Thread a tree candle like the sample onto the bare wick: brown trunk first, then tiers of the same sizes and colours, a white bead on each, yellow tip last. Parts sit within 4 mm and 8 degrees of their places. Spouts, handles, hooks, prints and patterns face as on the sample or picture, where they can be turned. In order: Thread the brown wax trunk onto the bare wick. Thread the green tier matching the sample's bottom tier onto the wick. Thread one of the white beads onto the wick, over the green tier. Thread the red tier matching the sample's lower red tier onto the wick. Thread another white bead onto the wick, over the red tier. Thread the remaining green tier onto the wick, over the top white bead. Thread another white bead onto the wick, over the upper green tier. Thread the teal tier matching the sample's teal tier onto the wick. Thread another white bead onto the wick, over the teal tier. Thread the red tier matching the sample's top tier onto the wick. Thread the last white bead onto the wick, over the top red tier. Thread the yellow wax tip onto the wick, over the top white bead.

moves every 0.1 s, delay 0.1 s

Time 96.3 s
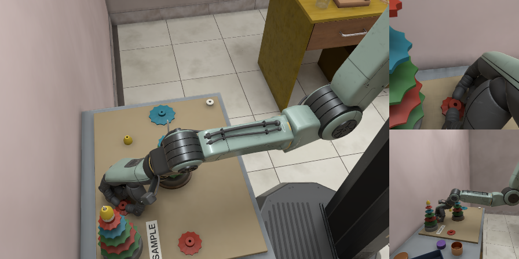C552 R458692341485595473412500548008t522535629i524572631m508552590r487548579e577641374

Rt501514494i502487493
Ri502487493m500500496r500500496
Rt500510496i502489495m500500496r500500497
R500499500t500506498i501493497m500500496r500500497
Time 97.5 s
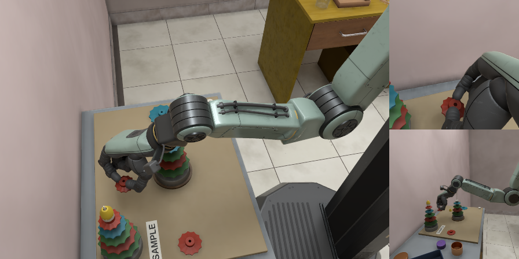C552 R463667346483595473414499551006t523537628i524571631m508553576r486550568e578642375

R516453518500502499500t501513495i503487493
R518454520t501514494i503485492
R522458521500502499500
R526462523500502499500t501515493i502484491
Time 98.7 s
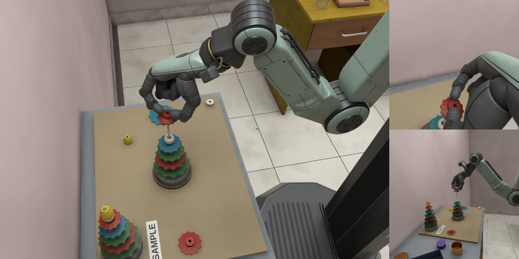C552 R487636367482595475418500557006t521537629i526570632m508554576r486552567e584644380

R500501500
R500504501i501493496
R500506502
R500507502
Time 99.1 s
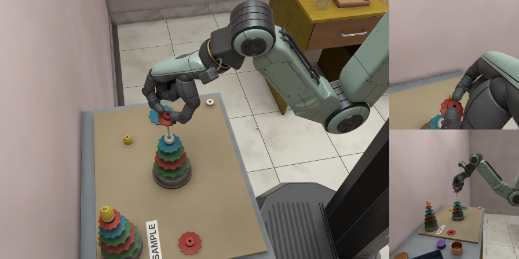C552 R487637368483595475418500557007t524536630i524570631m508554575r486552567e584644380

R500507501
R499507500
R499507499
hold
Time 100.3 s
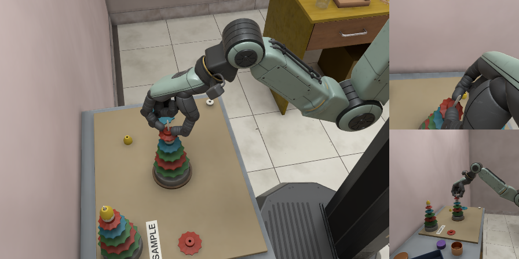C552 R486651368489595471407500536007t523537629i525570631m508554575r486552567e593646384

R500507500t500503499i500497499
R500504500t500499500i500501500
hold
R500503500t500498500i500501500
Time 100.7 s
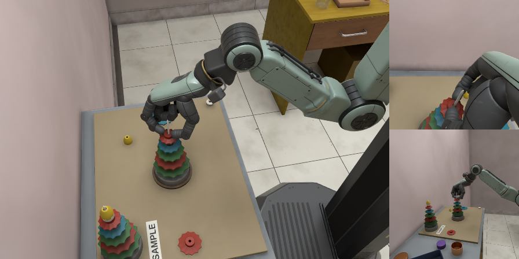C552 R486653367489595471406500534007t524536629i524571631m508554575r486552567e595646384

R500501500i500502500
R500499500t500496501i499504500
Rt500493501i499509500m500499504r500499504
Rt499492501i498510500m500498508r500499506
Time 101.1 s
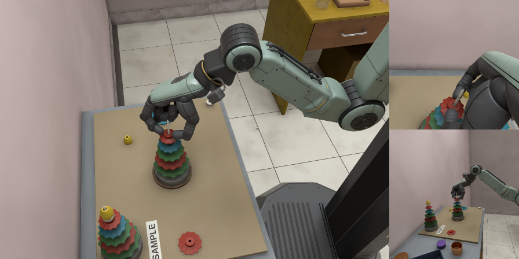C552 R486654367489595471406500534013t524533629i524574631m508554575r486552567e595646384

R500499500t499497499m500499510r500499506
Rt499501499i500503499m500500507r500499506
Rt499503499i500497499m500501507r500498507
R500501500t500505500i501495500
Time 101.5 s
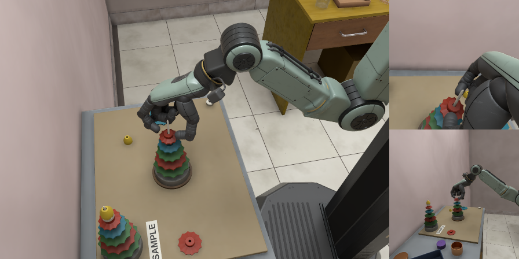C552 R486653367489595471406500534020t523528629i523583630m508552586r487550576e595646384

R500502500t500505500
R500502500i501495500
Rt500502500i501495500
Rt499502500i500495500
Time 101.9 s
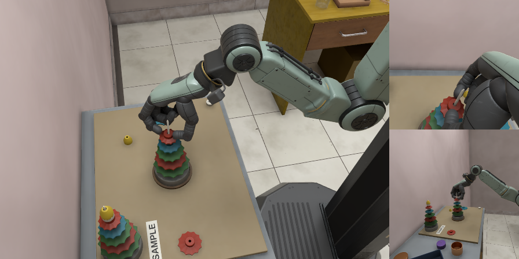C552 R486654367489595471406500534012t523534629i524576631m508553590r487549580e595646384

Rt500503500i500495500
Rt500504500i500495500
Rt500499500i501495500
R500500500500503500500t500504498i501496497m500500498r500500499
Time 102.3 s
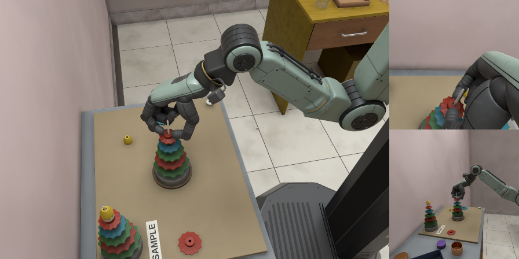C552 R486654367489595471406500534007t522536629i524571631m508553590r487549580e595646384

R500499500500505500500t501510496i502491495m500499496r500500496
R500499500500507500500t501515494i502488493
R501499500500508500500t501510496i502491495m500500498r500500498
Rt500503498i500497498m500501501r500500502
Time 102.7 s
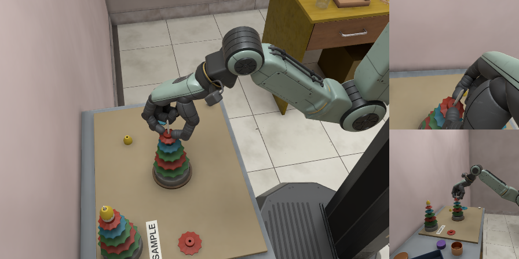C552 R486654368487595472409500542006t522537629i524571631m508552586r487549576e595646384

R500501500t500499500i500500499m500501502r500500503
Rt500498500m500500502
Rt500497501i500501500
Rt500498500
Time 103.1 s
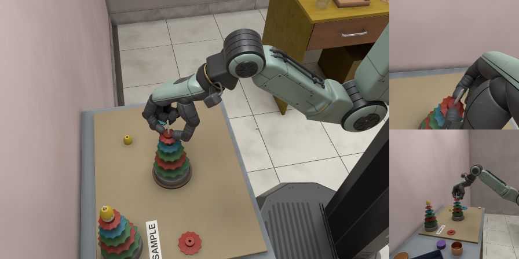C552 R486654368486595472410500544008t522535629i524572630m508553588r487549579e596646384

R500499500t500496501i500503500
Rt500494500i499508500m500500501
Ri499510500
Ri499507500r500500501
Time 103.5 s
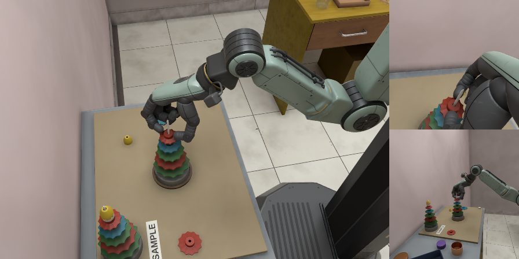C552 R486653368486595472410500544017t522529629i524578630m508553589r487549579e596646384

Rt500501500
R500500501
R504499509
R509499519
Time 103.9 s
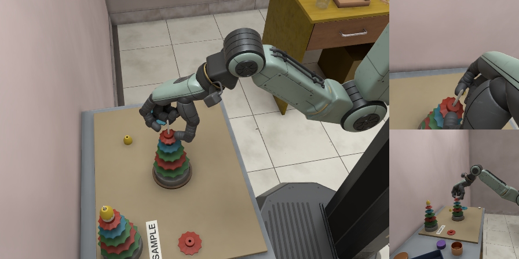C552 R487653368486595472410500544019t522529629i523582630m508553589r487549580e596646384

R515503532
R519509542499501500500
R521514545
R521517545499500501500
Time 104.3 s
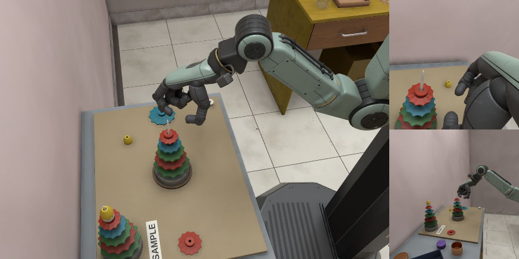C552 R494656383486595471411501545019t522530629i523582630m508553589r487549580e603647386

R520520544
R520522543499501501500
R519522543
R519522544500500500500
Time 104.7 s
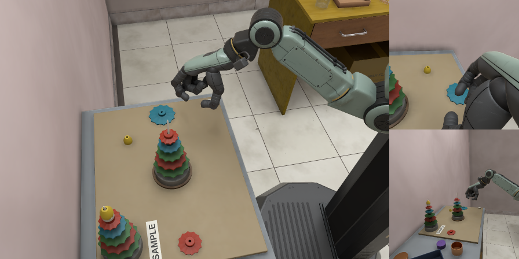C552 R503665403484594469411500545019t522530629i523582630m508553589r487549580e614647384

R519523543499500500500
R519523542
R518523540500501500500
R516521536
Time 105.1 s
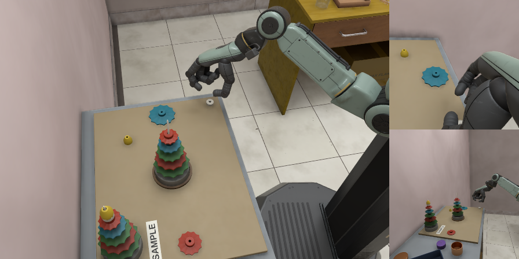C552 R511675422484593467411500545019t522530629i523582630m508553589r487549580e615647381

R512517527500500500500
R507512517
R503506508
R501502502
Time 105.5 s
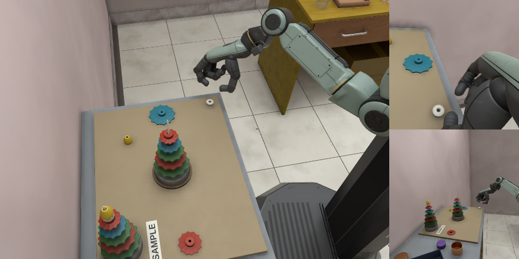C552 R516682433483593466411500545019t522530629i523582630m508553589r487549580e613647381

hold
hold
R498504496
R496509493
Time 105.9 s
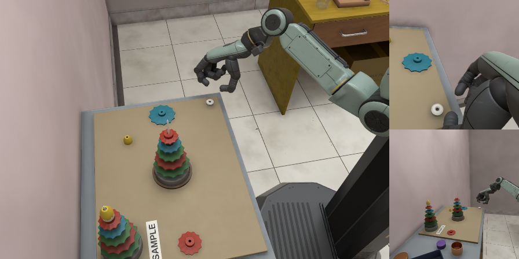C552 R516682433483593467411500545019t522530629i523582630m508553589r487549580e613647381

R495514490
R495516488
R496517490
R496515493t500502500i500498500
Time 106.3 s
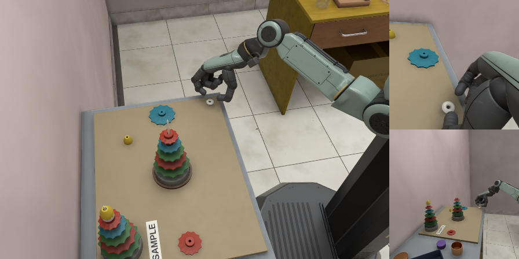C552 R514689428484593467411501545019t522530629i523582630m508553589r487549580e615647380

R498512496t500505500i500495500
R499508499
R500504500i501495500
Rt500502500i501495500
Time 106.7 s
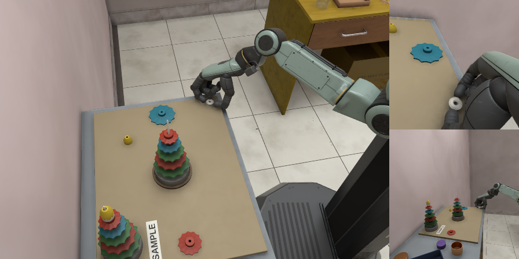C552 R513693427484593467411500545013t522533629i523578631m508553589r487549580e616647379

Rt500502500i501495500
Rt500503500i501495500
Rt499504500i500495500
Rt500502499i500498499
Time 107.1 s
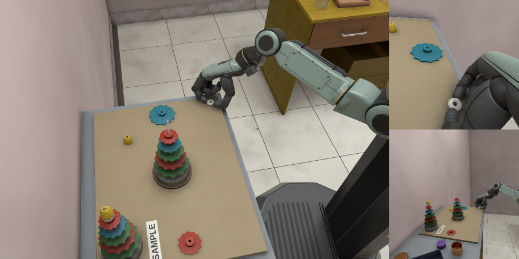C552 R513693427484593467411500545009t523535629i524572631m508553589r487549580e616647379

Rt500507497i501493496m500500497r500500497
Rt501513494i502488493m500500496r500500496
Rt501513494i502488493m500500496
Rt501513495i502487494m500500496r500500497
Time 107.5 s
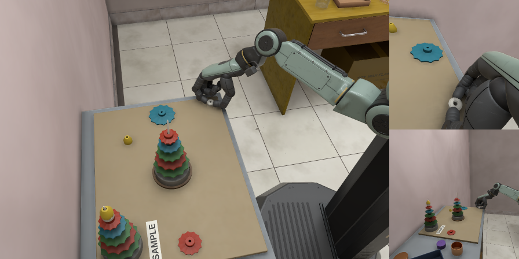C552 R513693427484593467411500545006t522537628i524571630m508553586r487549577e616647379

R500499500t501508498i502491497m500500496r500500497
R499493498t500506498i501493497m500500496r500500497
R497485496t501506498m500500496r500501497
R493475489m500500496r500501497
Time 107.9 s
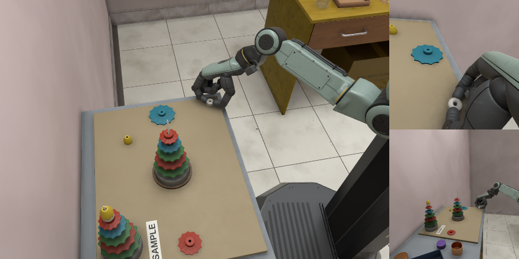C552 R513691426484593467411500545006t522537628i524572631m508553581r487549573e616647379

R489467481500499500500
R487463474t501507497m500501497r500501497
R486461468500501500500t501508496i502491495
R485461465t501510496i502489495r500501498
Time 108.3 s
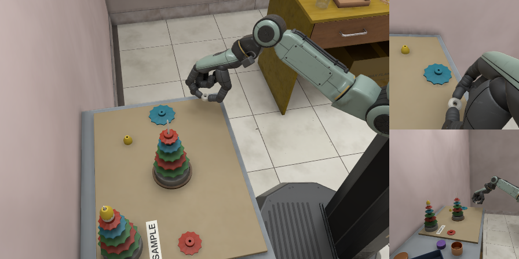C552 R508676417484593468411500545007t522537629i524572631m508554576r487550569e616647380

R485463465t501511496i502488494r500501499
R484464464499500500500t501513495i502487493
R484465463499501500500t502514494i503486492r500501499
R483466463
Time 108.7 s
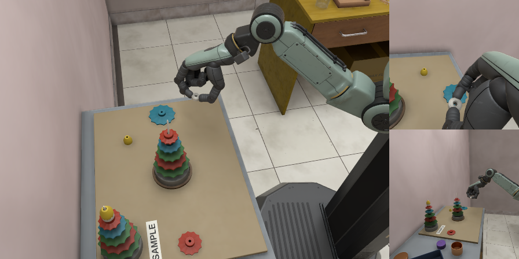C552 R501660401483593468411500546007t522537628i524571631m508554576r486551568e613647384

R484467462499501500500
R484467461
R483469460
R483474460500501500500
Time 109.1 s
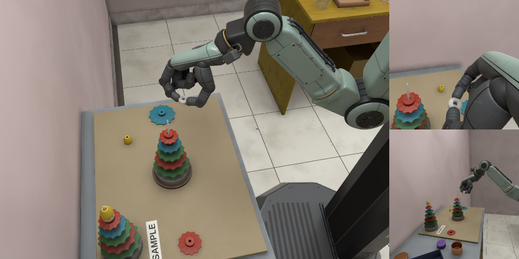C552 R494645384483593468412500548006t522537628i525571631m508554576r486552567e601647386

R484480462
R487489470499500500500
R491497480
R496500490
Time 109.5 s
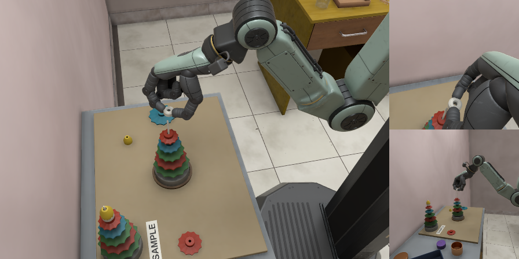C552 R487638369482593468413500549006t522537628i525571631m508554576r486552567e588645383

Rt502512495i502487493
Rt502507497i501491495
Rt502505498i501493496
R500501500
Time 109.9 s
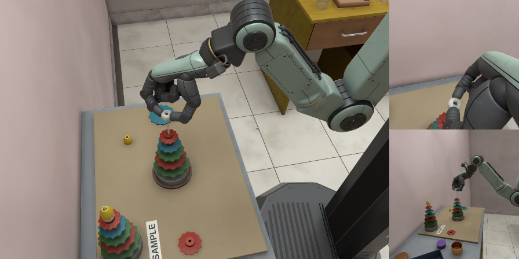C552 R487638367482593468413500549007t523537628i524571631m508554576r486552567e587645383

R500504500
R501506500
R501507500
R500507500
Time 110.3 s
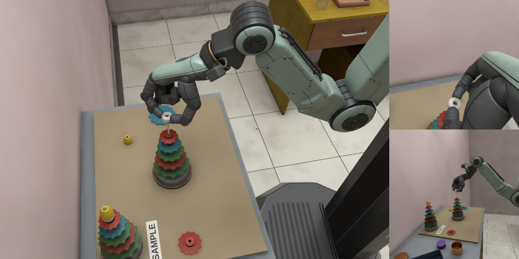C552 R487640367482593468413500549007t523537628i524572631m508554576r486552567e589645383

R500507500
R500506500
hold
hold
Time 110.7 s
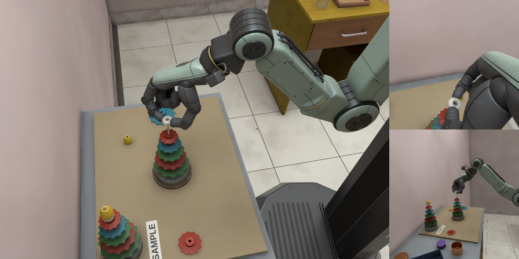C552 R487642367482593468413500549007t523537628i524572631m508554576r486552567e591645383

hold
R500506500
R500513500
R500517500
R500518500
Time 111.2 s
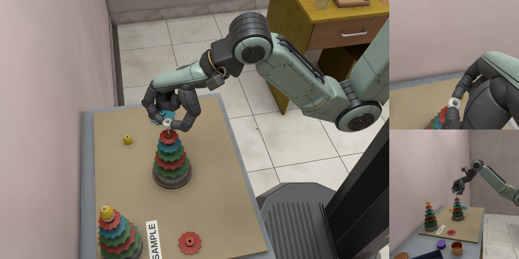C552 R487645367482593468413500549007t523537628i524572631m508554576r486552567e593646383

R500515500
R500510500t500504499i501494498
R501506500t500501499i500498499
Rt500500499i500501500
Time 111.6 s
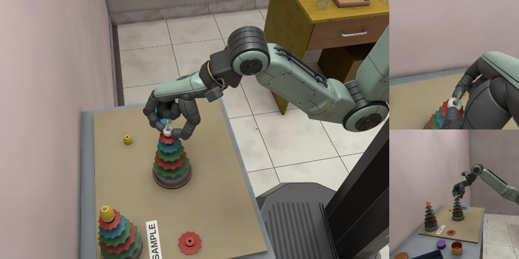C552 R487652367482593468413500549007t523537629i524572631m508554576r486552567e597646384

Rt500499500
hold
R499500500t500498500i500501500
R500499500t500496501i500503500
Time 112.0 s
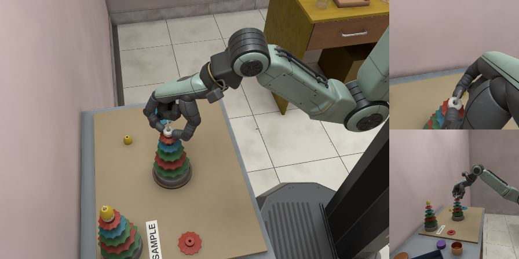C552 R487652367482593468413500549009t523536628i524573631m508554576r486552567e597646384

Rt500492501i499509499m500499504r500498503
R500499500t499492500i498510499m500499507r500497507
Rt499496500m500500507r500497508
Rt499501499i499502500m499500507r500499507
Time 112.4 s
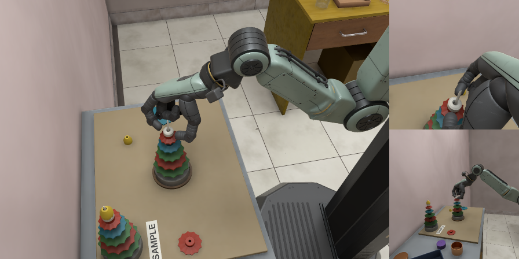C552 R487652367482593468413500549022t523527629i523583630m508553581r487549572e597646384

R500499501t500502500m499500506r500500505
R503498508m500499505r500500504
R505497516500501500500m500500503
R503500528499503501500
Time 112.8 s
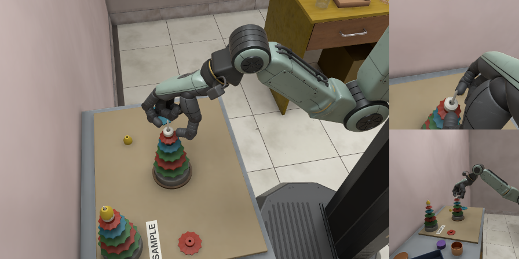C552 R488651369482593468413500549021t522528629i523584630m508552589r487548579e598646384

R497506538499505501500
R489515538498506501500
R480523532498507501500
R474529525499509502500
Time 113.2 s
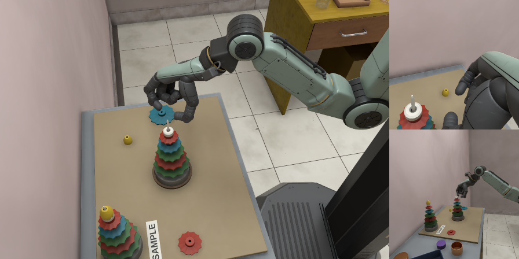C552 R485655385478592467417501555021t522529629i523584630m508553589r487548580e599647386

R471532519499510502500
R470533514498510502500
R470533511499509502500
R472533509499508502500
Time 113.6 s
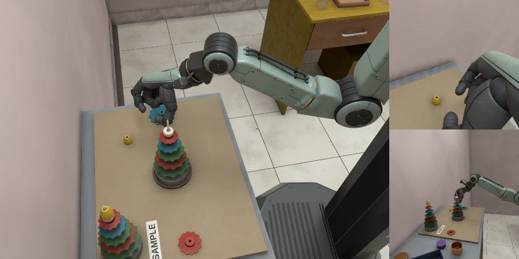C552 R472670393472590467425501566021t522529629i523584630m508553589r487548580e595646387

R475529507500507502500
R482522504500506501500
R488514502
R495507501
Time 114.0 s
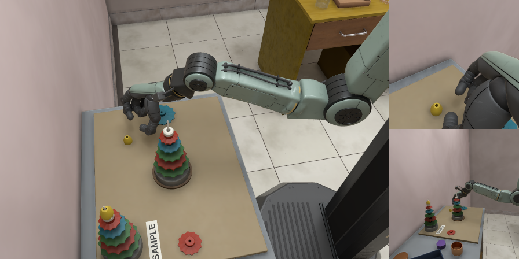C552 R462681396468590469431501573021t522529629i523584630m508553589r487548580e589645387

hold
hold
hold
R496504496
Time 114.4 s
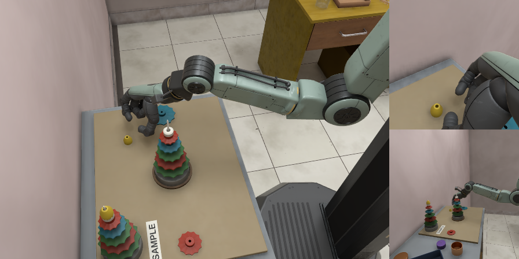C552 R461682396468590469432501573021t522529629i523584630m508553589r487548580e588645387

R492509493
R490513491
R489516491
R491517492
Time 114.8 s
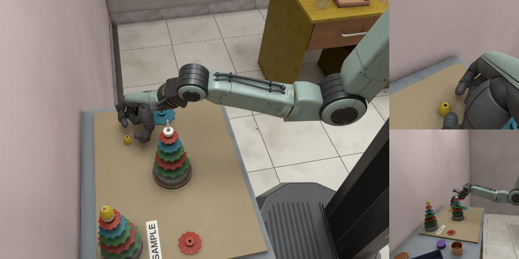C552 R457687393468590469432501573021t522529629i523584630m508553589r487548580e586644387

R494515494t500502500i500499500
R497511497t500505500i501495501
R499507499
R500504500i501495500
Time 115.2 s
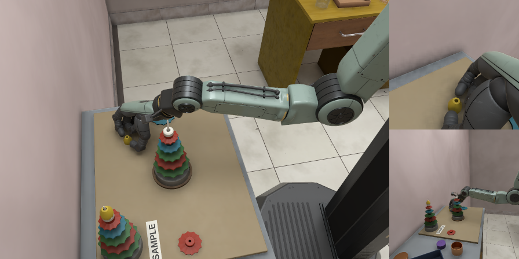C552 R455692391468590469432500573016t522532629i523581631m508553589r487548580e583644386

Rt500502500i501494500
Ri500495500
Rt500502500i500495500
Rt499503500i500494500
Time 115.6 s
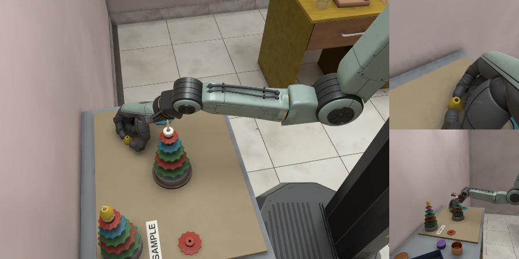C552 R455693391468590469432500573010t523534629i524575631m508553589r487548580e583644386

Rt500502499i501497499
Rt500507496i501493495m500500497r500500497
Rt501513494i502488493m500500496r500500496
Rt501511495i502489494m500500496
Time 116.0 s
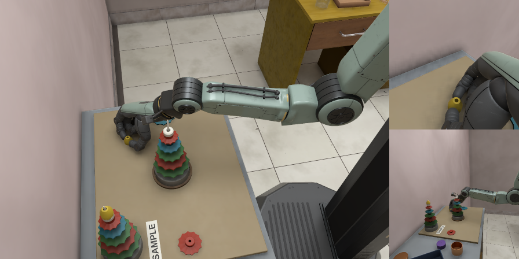C552 R455693391468590469432500573008t523536628i524573630m508553588r487549578e583644386

Rt500506497i501493496m500500496r500500497
R500499500t500504498i501495497m500500496r500500497
R501493500m500500496r500500497
R502486500i501494497m500500496r500501497
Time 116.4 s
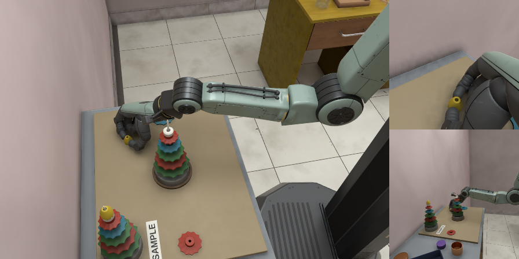C552 R455693391468590469432500573008t523536628i524573630m508553582r487549574e583644386

R505476500500499500500m500500496r500501497
R509467501500498500500
R514460500500497500500i501493497m500501497r500501497
R518456498500496500500t500506497i502492496
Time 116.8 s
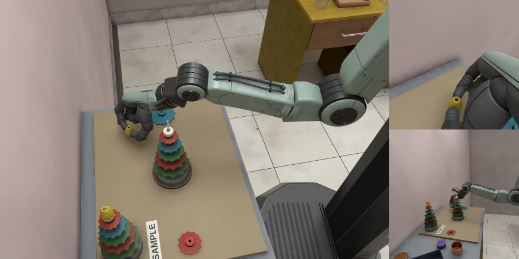C552 R458681391468589469430500572008t523536628i524573630m508553578r487550570e585644386

R521455497500496500500t500507497i502491496r500501498
R523457496500496500500t500509496i502489495r500502499
R525458494500495500500t500510496i502488494
R525459491500495499500t500512495i502487493
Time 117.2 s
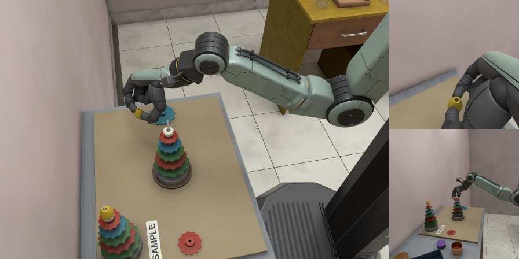C552 R468661390469589468426499568008t523536628i524573631m508554576r487552568e589645386

R525460488500496499500
R524461483499496499500t501514494i503485493
R523464476499496499500
R521468471
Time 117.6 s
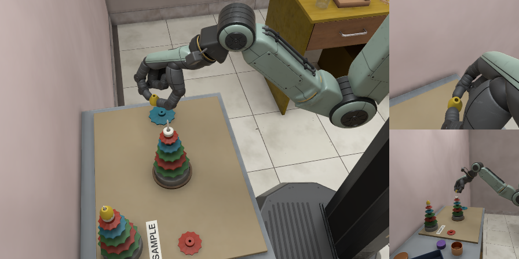C552 R479643383471589466423500563008t523536629i525573631m508554576r487552568e591646386

R516479468
R510490468
R505500475
R503506483
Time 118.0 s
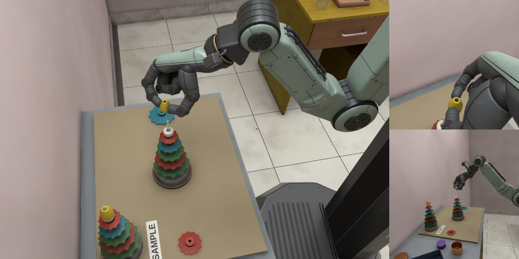C552 R486636370472589465422500563008t523536629i526572631m508554576r487552568e590645383

R502505492t501513494i500487493
Rt501508496i500491495m500500499r500500499
Rt501506497i500493496
R499500500
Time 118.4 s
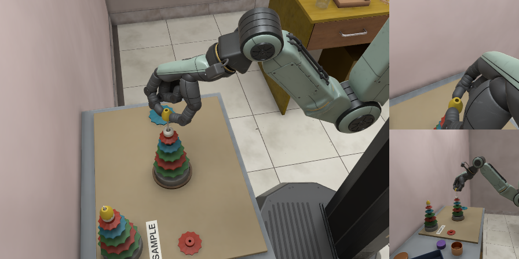C552 R486637367472589465422500562008t523536629i524572631m508554575r487552567e591646382

hold
R500503499t500506497
R500506500
R500508500
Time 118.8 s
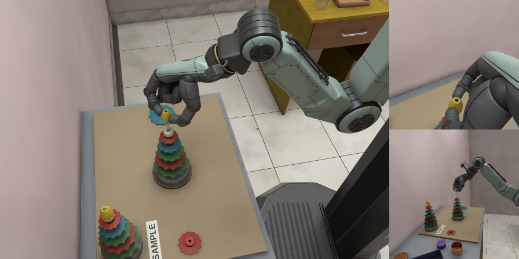C552 R486638367472589465422500562008t523536629i524572631m508554575r487552567e592646382

R500508500
R500507500
R500506500
R500504500
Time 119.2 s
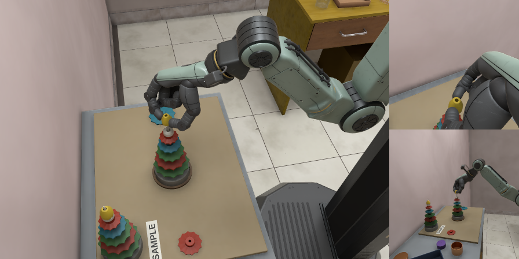C552 R486642367472589465422500562008t523536629i524572631m508554575r487552567e594646383

hold
hold
hold
R500507500
R500514500
